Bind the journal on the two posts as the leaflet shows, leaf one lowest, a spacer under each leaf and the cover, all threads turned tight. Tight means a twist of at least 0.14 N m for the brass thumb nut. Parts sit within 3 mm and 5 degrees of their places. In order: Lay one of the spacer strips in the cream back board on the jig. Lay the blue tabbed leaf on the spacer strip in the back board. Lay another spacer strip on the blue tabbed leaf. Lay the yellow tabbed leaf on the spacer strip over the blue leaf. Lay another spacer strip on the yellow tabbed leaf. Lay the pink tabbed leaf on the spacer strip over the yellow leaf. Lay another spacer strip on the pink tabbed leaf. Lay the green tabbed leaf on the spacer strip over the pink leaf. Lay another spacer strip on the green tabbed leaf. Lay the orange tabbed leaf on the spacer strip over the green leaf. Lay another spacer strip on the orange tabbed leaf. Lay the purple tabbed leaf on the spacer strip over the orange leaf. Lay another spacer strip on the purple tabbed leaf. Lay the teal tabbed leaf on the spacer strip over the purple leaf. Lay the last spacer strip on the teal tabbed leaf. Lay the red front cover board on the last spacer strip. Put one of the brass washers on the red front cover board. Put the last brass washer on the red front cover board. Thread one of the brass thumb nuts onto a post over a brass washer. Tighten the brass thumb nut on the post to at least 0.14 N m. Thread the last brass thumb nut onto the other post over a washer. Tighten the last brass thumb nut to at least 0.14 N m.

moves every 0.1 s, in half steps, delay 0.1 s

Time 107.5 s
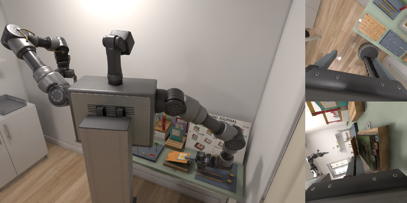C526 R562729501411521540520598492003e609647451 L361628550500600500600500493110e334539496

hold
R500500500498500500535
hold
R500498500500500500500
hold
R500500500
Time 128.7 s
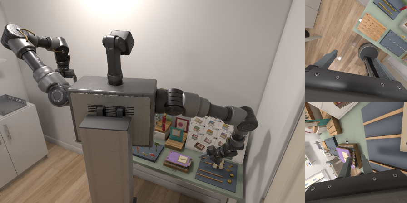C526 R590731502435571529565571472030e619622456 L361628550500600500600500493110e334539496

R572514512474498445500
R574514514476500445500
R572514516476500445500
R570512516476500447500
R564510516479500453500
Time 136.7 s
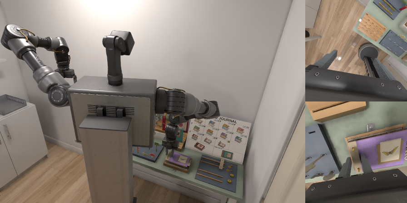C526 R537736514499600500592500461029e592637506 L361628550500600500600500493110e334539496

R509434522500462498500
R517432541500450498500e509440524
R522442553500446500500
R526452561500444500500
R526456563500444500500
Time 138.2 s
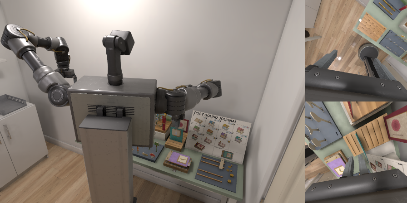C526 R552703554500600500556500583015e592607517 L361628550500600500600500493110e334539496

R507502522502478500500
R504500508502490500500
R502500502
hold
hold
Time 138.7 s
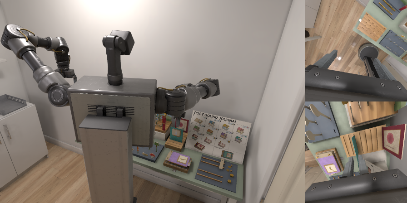C526 R554703559500600500540500592015e591607519 L361628550500600500600500493110e334539496

hold
R498514500
R498528498
R498540498
R500546498
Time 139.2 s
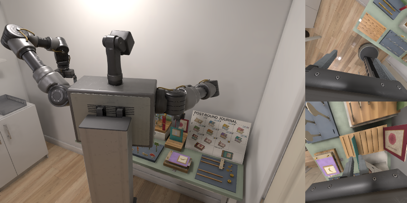C526 R554707559500600500540500592015e590609519 L361628550500600500600500493110e334539496

R500544500
R500532500
R500516500500500500500
hold
hold
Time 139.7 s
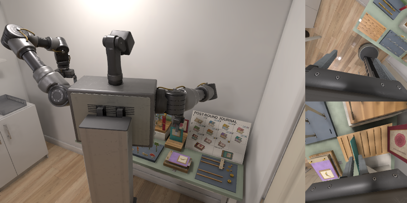C526 R554715559500600500540500591015e588614520 L361628550500600500600500493110e334539496

hold
R500500500500500500485
hold
hold
hold
R498486500
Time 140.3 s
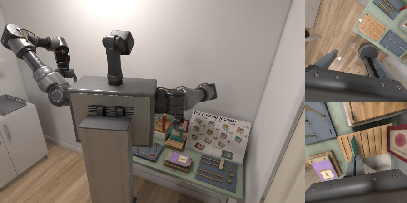C526 R554715559500600500540500592003e588614520 L361628550500600500600500493110e334539496

R498464500
R500432498
R500398498
R500374498e516408495
R498362498e504382498
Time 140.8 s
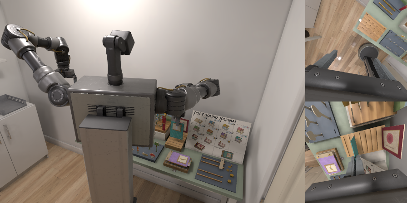C526 R553698559500600500540500592003e591607519 L361628550500600500600500493110e334539496

R500362498496502502500e502374492
R502372494494508504500e501388484
R504406488488520512500e505416478
R511456478479534521500e519468475
R517494473475544529500e531510471
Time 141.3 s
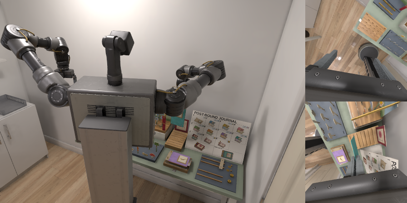C526 R554669557494600495549507587003e592579515 L361628549500600500600500493110e334539496

R519512469473546531500
R519514465473548533500
R517514459473548531500
R517518455475548531500
R518524451477546533500
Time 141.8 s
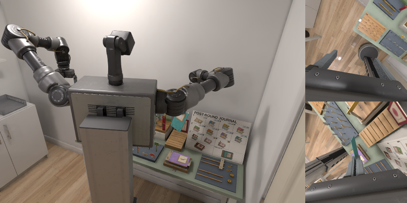C526 R559671548462590481573542554003e602586506 L361628550500600500600500493110e334539496

R520534443479546537500
R522546437483546539500
R520560431487546542500
R516574426493546544500
R510582424499544544500
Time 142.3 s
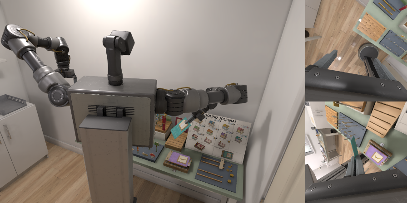C526 R563683532428568490567573515003e615601485 L361628550500600500600500493110e334539496

R506586424501542542500
R504584428503540538500
R500576436503534534500
R498568442503530530500
R494568446503530530500
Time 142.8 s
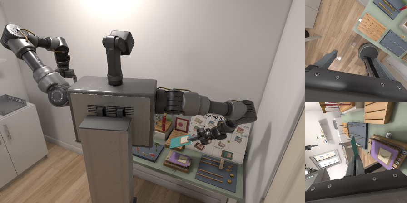C526 R565702516411542516542591497003e620616463 L361628549500600500600500493110e334539496

R490572450505528528500
R486576450505526526500
R487566460503520520500
R491552474502514512500
R492532490502508506500
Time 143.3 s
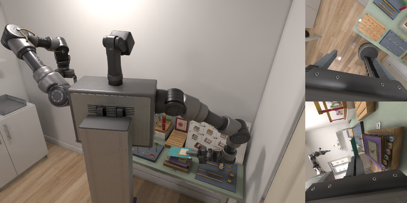C526 R563721502409519538518598493003e613639454 L361628549500600500600500493110e334539496

R494516498
R496506500
hold
hold
hold
R500500500
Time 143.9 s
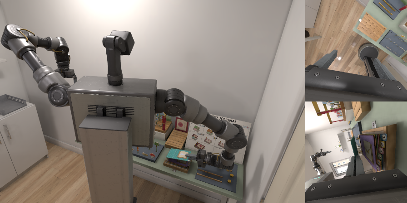C526 R562724501410518540516598493003e610645451 L361628550500600500600500493110e334539496

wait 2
R500504498
R500508496502500502500
R500508498
R498506500
R500506500
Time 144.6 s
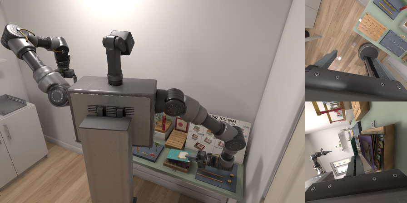C526 R562726501410516540515599494003e608647451 L361628550500600500600500493110e334539496

R500508500
R500508500
R500510500498500498500
hold
R500502500
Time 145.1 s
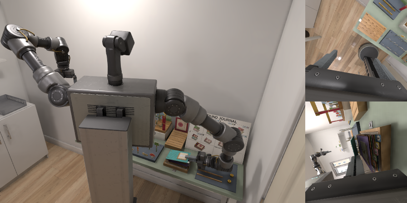C526 R562728501410517540515599493003e607650451 L361628550500600500600500493110e334539496

hold
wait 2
R500502500500500498500
R500502500498500496500
hold
hold
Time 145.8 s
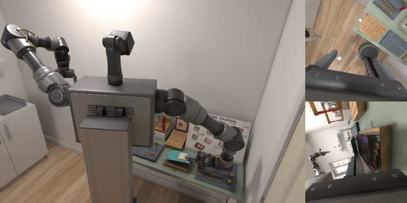C526 R562728501410518540517598493003e608649451 L361628550500600500600500493110e334539496

hold
R500502500498500498526
hold
hold
hold
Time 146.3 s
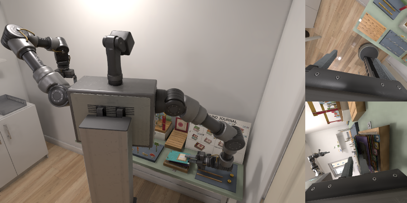C526 R562728501410519540518598492027e608648452 L361628550500600500600500493110e334539496

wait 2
R508500496
R524500489
R539500483
R547500479500500498500
R554502488494500486500
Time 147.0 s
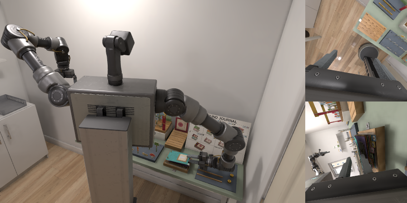C526 R567728499410519540518598492029e608648450 L361628550500600500600500493110e334539496

R562504502487500470500
R572506512479500457500
R580510513476502449500
R584510511474502445500
R586510509474502443500
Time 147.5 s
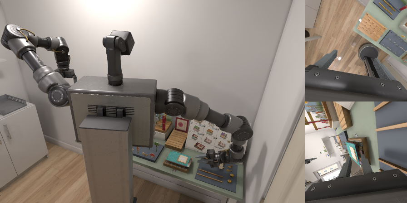C526 R583730500420548536544588480029e616632455 L361628550500600500600500493110e334539496

R588512507474500445500
R586514507472500445500
R586514509472500445500
R588514511474500445500
R588514513474500445500
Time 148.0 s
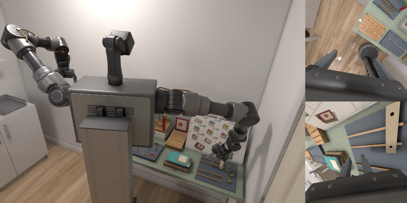C526 R606733502454587521578550463029e621615459 L361628549500600500600500493110e334539496

R588512513474502445500e493494544
R578508512478502451500
R558506512483500463500
R536506507489500478500
hold
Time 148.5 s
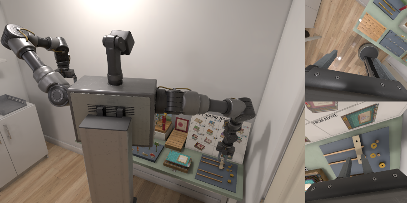C526 R627735504495600502590505457029e619615468 L361628550500600500600500493110e334539496

hold
hold
hold
hold
hold
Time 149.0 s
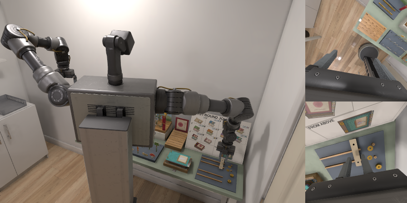C526 R628736505499600500590501457029e619615470 L361628550500600500600500493110e334539496

hold
R496514494
R494530488
R494538488
R498534496
R500524500500500498500
